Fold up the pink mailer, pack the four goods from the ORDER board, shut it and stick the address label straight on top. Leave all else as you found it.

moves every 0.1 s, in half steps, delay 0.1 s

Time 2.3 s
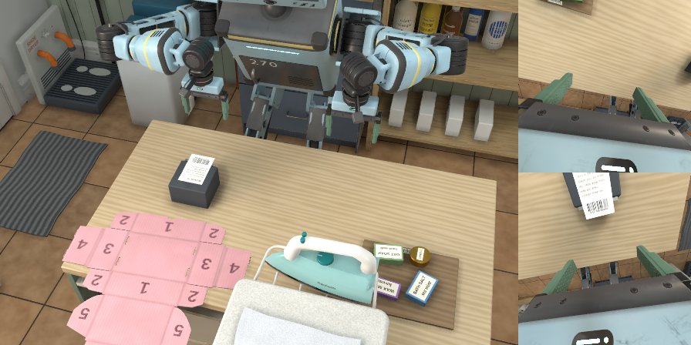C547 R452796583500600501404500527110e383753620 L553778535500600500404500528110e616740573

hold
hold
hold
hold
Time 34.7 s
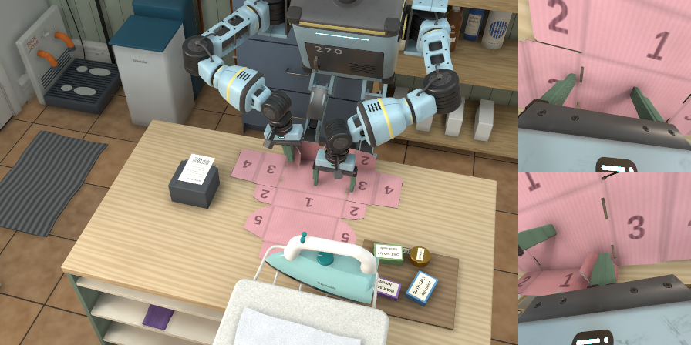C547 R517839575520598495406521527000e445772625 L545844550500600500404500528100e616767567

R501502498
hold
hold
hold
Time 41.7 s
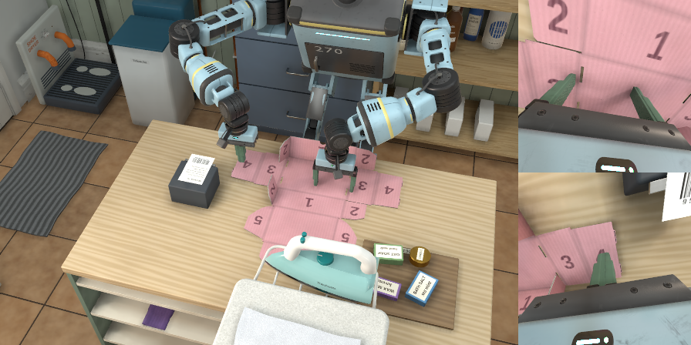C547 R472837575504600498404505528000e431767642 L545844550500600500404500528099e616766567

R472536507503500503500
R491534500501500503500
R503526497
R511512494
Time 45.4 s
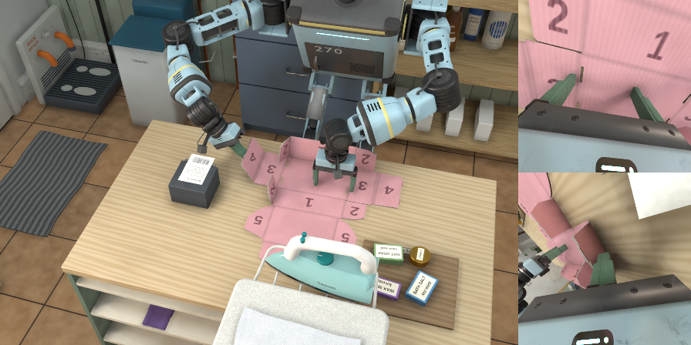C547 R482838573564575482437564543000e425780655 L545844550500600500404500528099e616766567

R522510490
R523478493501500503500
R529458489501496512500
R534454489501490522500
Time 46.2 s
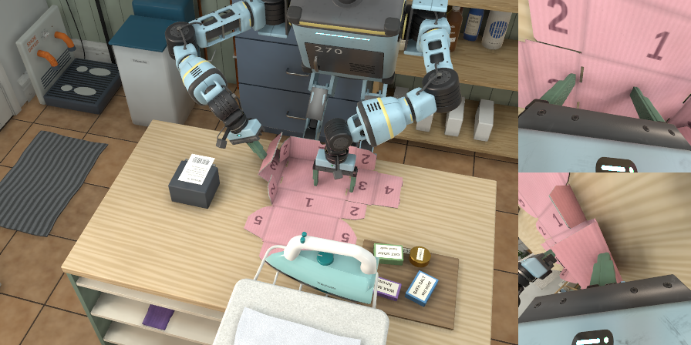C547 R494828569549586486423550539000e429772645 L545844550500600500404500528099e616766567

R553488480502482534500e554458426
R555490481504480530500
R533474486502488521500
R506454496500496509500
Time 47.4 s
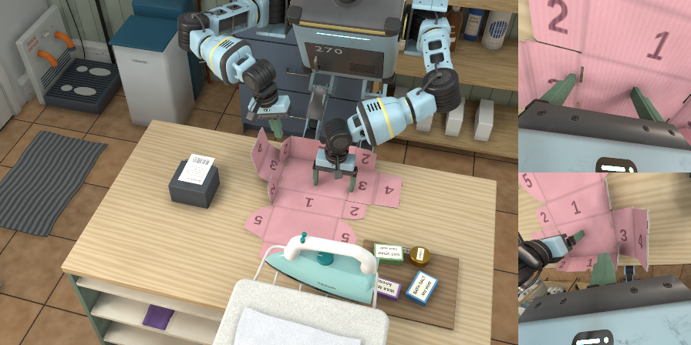C547 R505804566524597493407525527000e441753630 L545844550500600500404500528099e616766567

hold
R500504496
R499504493
hold
hold
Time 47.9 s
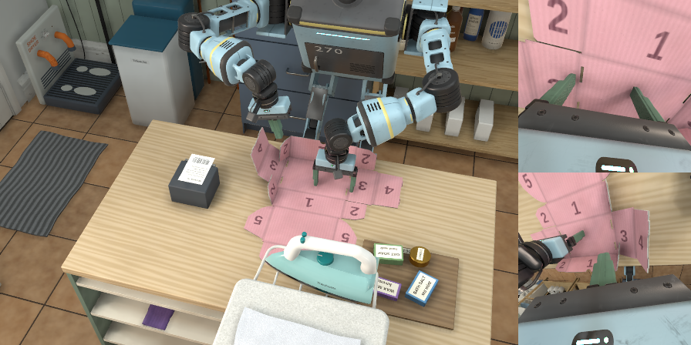C547 R505805566524597493407525527000e442754629 L545844550500600500404500528099e616766567

hold
R516510485504500515540e533480471 L513500500502500505460
R535518472509500528540 L529478498502500510460
R545526470509500533540 L546468497501500512460
R537538477509500528540 L553470500499500511460
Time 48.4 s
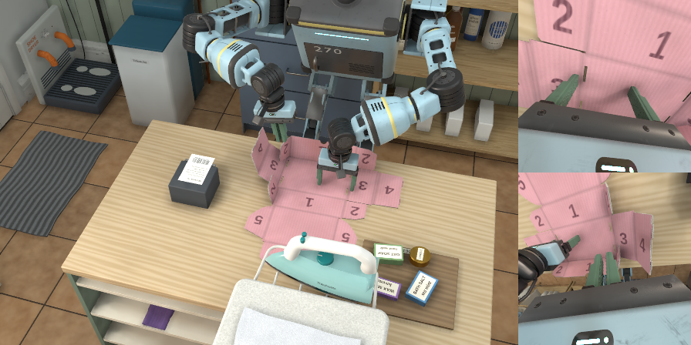C547 R508807563514599496405515528015e449751623 L547842550497600501404497528082e621765567

R522544486505500518529 L560484503497500507460
R510550492 L566496504495500506460
R506550496 L569502503497500507461
R505550498 L571502504497498507500
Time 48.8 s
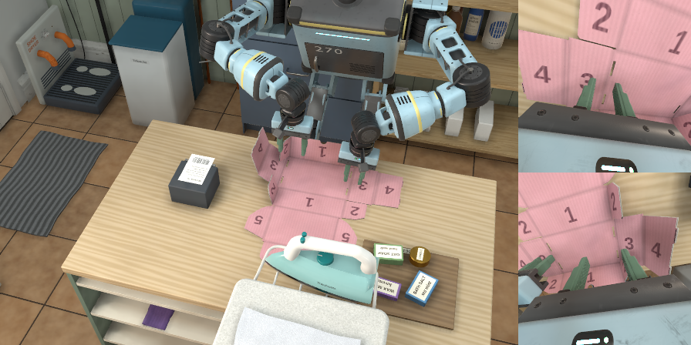C547 R514817559500600500404500528058e460754615 L562839551490599498404491528018e643763569

R504550500 L571502508496498505500
R503550499 L567502511496500505500
R503550499 L562502518495500506500
R503550497e507520494 L555502528492498507500e569494532
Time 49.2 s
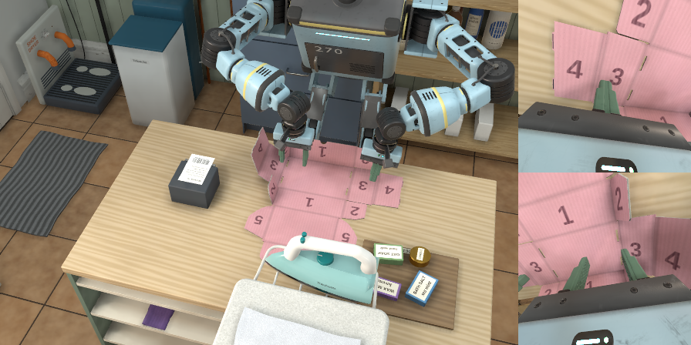C547 R515827559500600500404500528058e460758614 L576839553486599495405488528000e655763573

R504550500 L543502544489498506500e558494531
R503550499 L531500556488498503500
R503546499 L522500563488498503500
R501540498 L515502562487498505500
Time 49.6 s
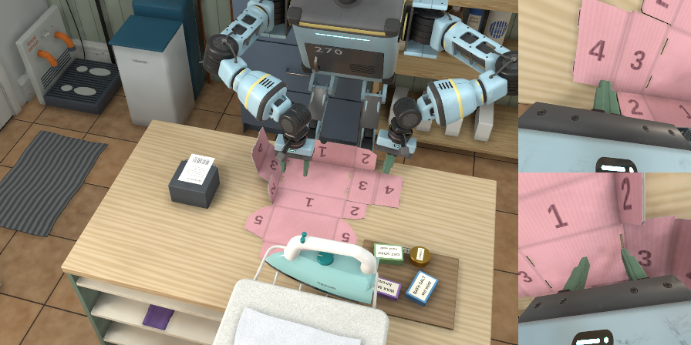C547 R516838559500600500404500528058e462763612 L585839562482597487405486527000e668763580

R501532498 L499504555489498506500
R500524500 L479504545493498506500
R500522500 L455502530498500508500
R499526502 L439504514505500509500
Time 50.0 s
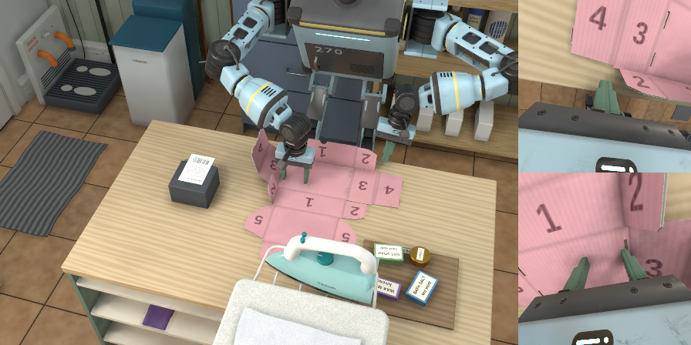C547 R516844559500600500404500528058e463767612 L585839574478595478405484527000e671765582

R499528502 L447504482514502502500e453494472
L462504458527506495500e454484476
L471502443529506494500e458486481
L473502439527506495500
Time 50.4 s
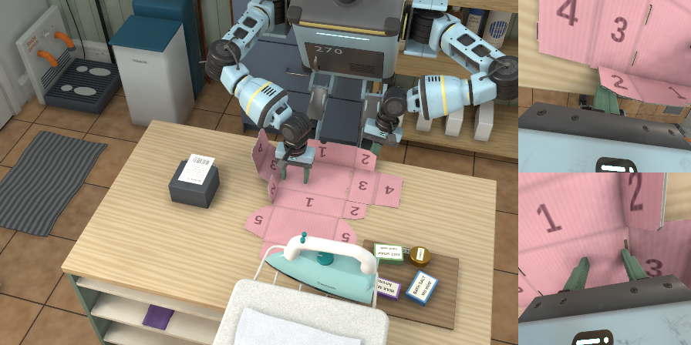C547 R516844559500600499404500528058e463767611 L575840572476596488406480527000e662765576

L464502448520506494500
L451502458515504496500
L438500476
L433502491
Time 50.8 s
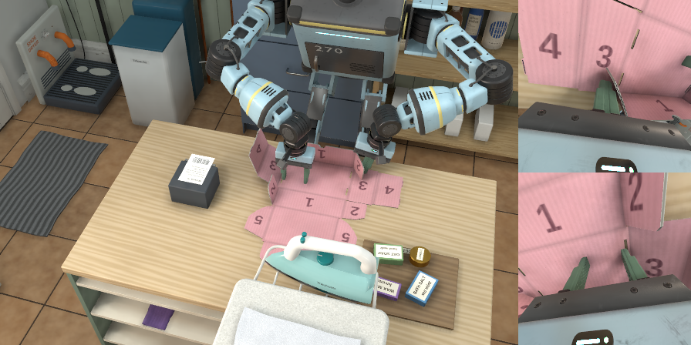C547 R516844559500600499404500528058e463767612 L565840560480598506406479527000e647765571

L434502514
L445500528e448496489
L468502521500500500500e468494494
L489502506
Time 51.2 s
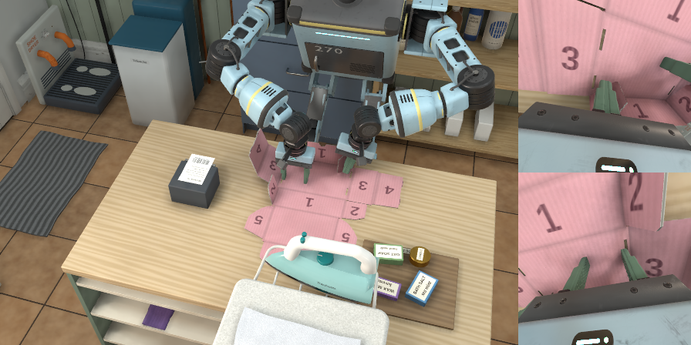C547 R516844559500600499404500528058e463767611 L554840563480598506406479527000e638765568

hold
hold
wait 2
L499504497
L500504496
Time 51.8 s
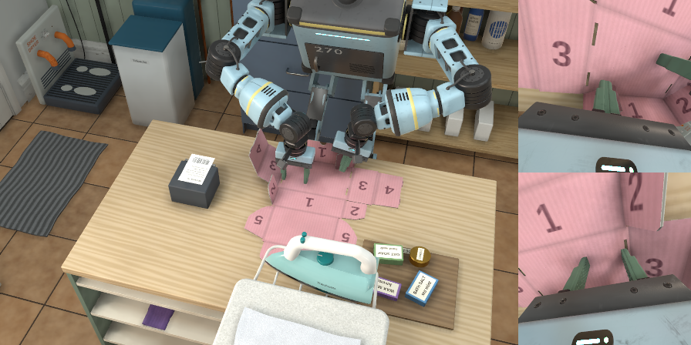C547 R516844559500600499404500528058e463767611 L552840564480598505406479527000e637765568

hold
hold
hold
L503500464500500496500
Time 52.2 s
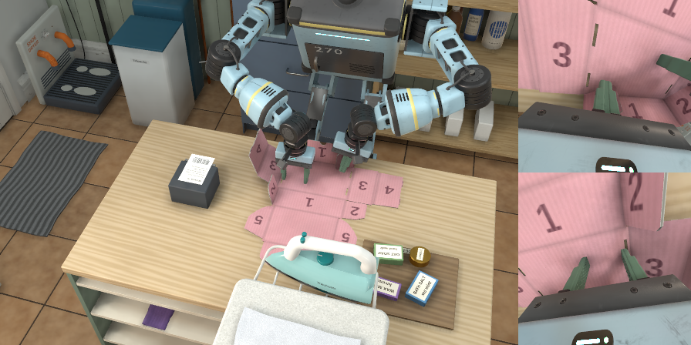C547 R516844559500600499404500528058e463767611 L552840564480598506406479527000e637765568

L509498432498500490500
L516496417498500490500
L525496417498500490500
L542500414497500488500
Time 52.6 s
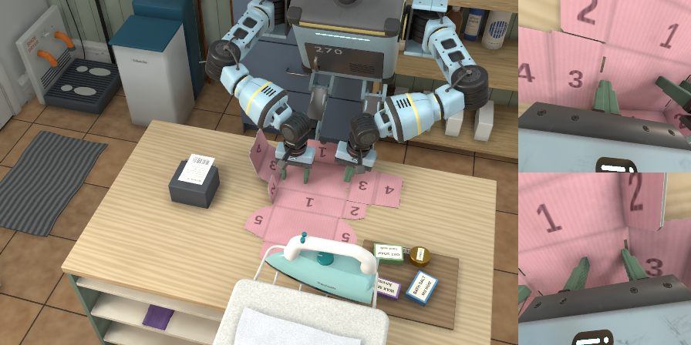C547 R516844559500600499404500528058e463767611 L556839548487599504405486528000e635765568

L554506411495500487500e502496501
L561508409495500487500e502498501
L559508415495500487500e496498500
L543520436496500489500
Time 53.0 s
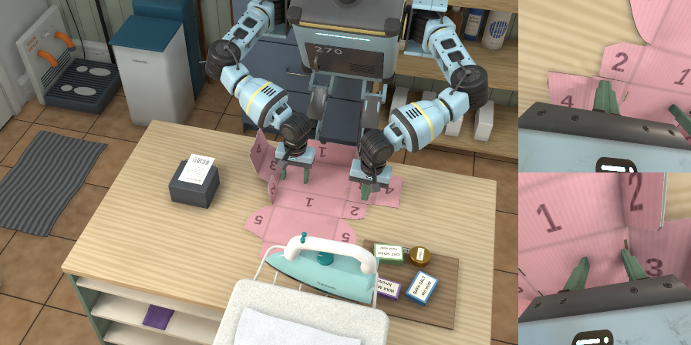C547 R516844559500600499404500528058e463767612 L568840532496600502404495528000e635765568

L521532464496500494500
L506532483
L494524493
L487514500
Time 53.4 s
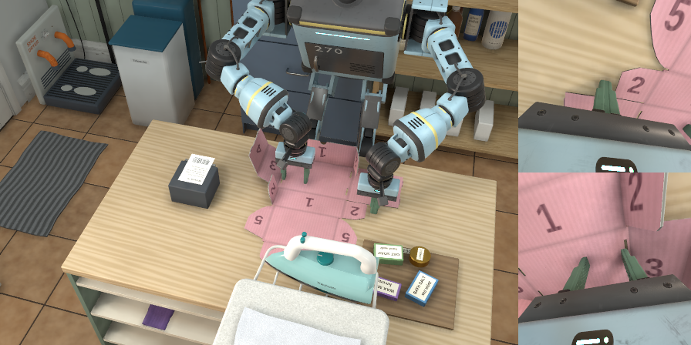C547 R516844559500600499404500528058e463767612 L572845525500600500404500528000e633767567

L480510504
L473510505502500501500
L471510506
L478510505
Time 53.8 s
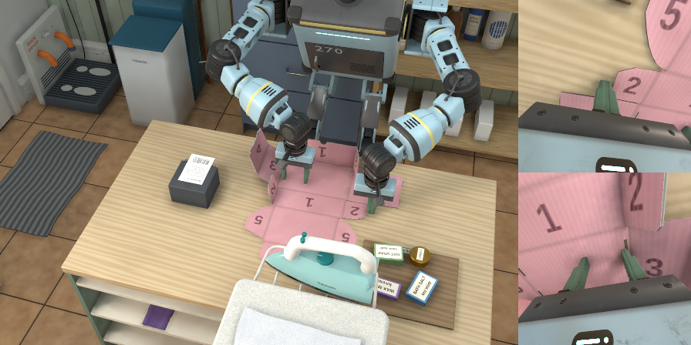C547 R516844559500600499404500528058e463767612 L570845526501600500404501528000e630767567

hold
L488510503
hold
hold
L488508503
L486506502
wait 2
L488502503
L490498502
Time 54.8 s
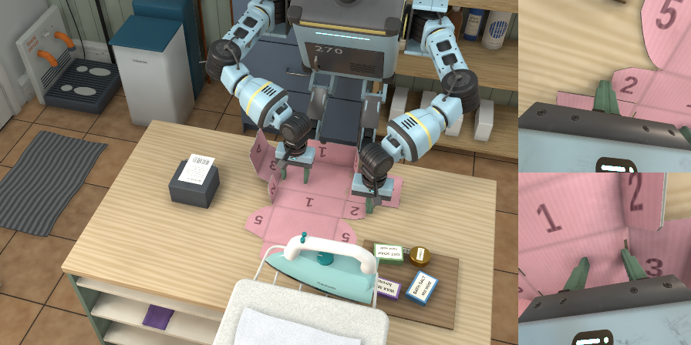C547 R516844559500600499404500528058e463767612 L569845526501600500404501528000e629768567

L488492501503500508500
L488488503504500515500
L485486504508500526500
L482486505511500534500
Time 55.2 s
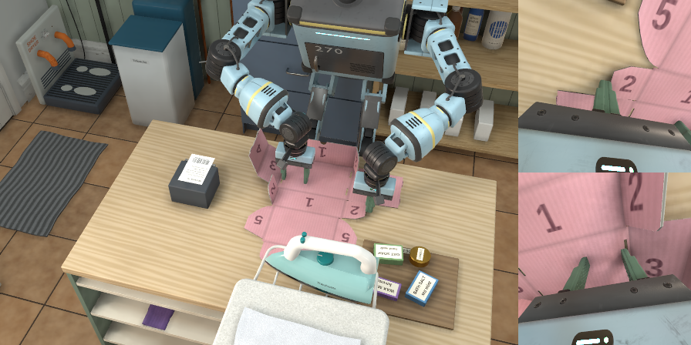C547 R516844559500600499404500528058e463767612 L569843526495600501404495528000e631767567

L478482505513502539500
L474480508513502539500
L469482510511500538500
L465486510511500538500
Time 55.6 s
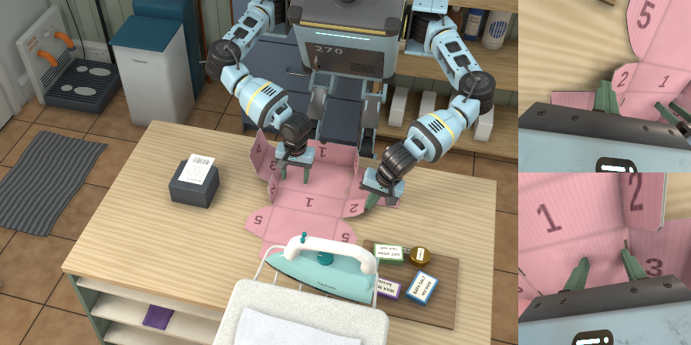C547 R516844559500600499404500528058e463767612 L567839526470595509409468526000e641771569

L461490513510502531500
R496502498500500500500 L516506490495498487500
hold
hold
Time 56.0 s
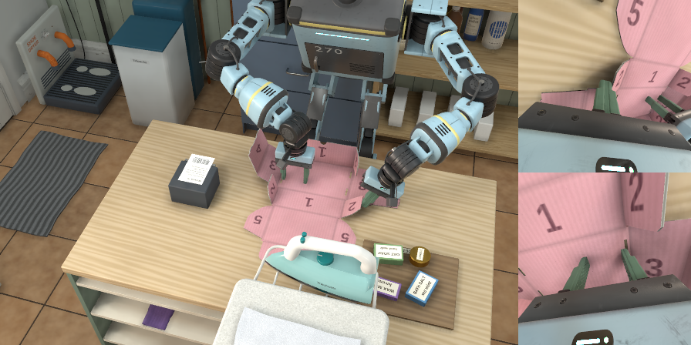C547 R516844559500600500404500528058e463767612 L566838526465593509410464526000e644773570

R500502500
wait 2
R500506500
R500510500 L498502499
R500514500 L493502501502502501500
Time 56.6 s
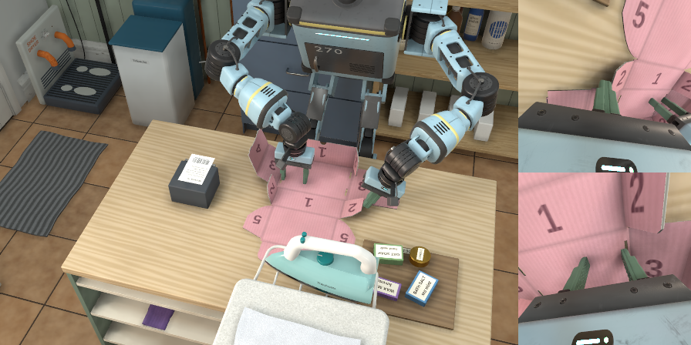C547 R516844558500600500404500528058e463767612 L566838526465593509410464525000e643772569

R500518500 L485502504505504504500
L480498506506504511500
L480494506507502519500
L478492505506500520500
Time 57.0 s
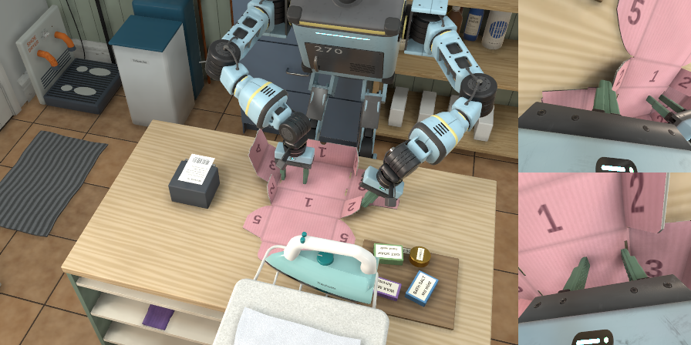C547 R516844558500600499404500528058e463767612 L563837527460591513413458526000e643774570

L473492505505500518500
L465490510502500505500
L457492513498500490500
L452496513494500480500
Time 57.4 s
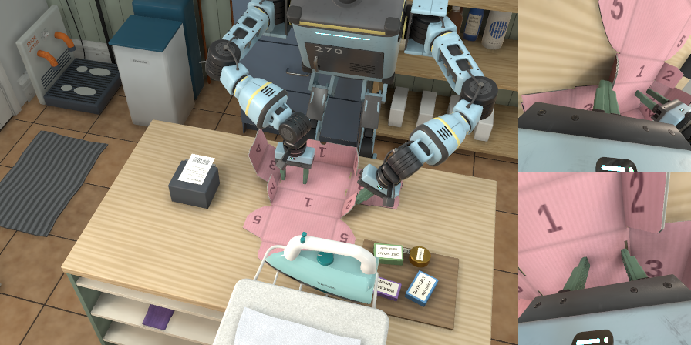C547 R516844558500600500404500528058e463767612 L558835529452587515417450525000e642776570

L455502512492500474500
L460510510491500472500e432472491
L463516509491500472500e427472495
L467524509492500474500
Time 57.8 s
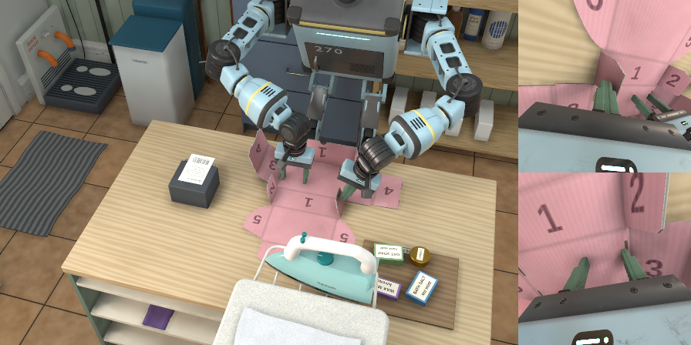C547 R516844558500600500404500528058e463767612 L549835532468594510410467527000e630770567

L473526505494500480500
L485518504497500488500
hold
L501502498
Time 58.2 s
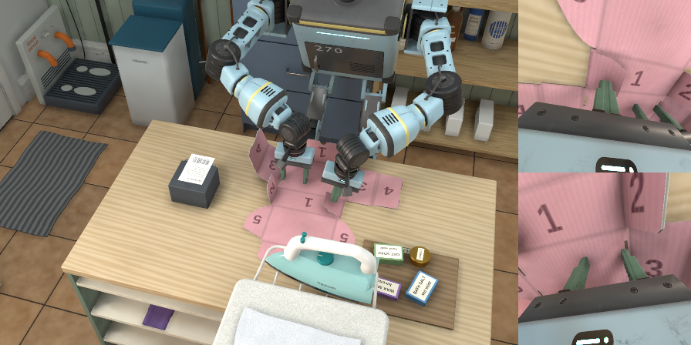C547 R516844558500600500404500528058e463767612 L543840534484598505406483529000e618768567

hold
hold
L499502497
L510490502502500501500
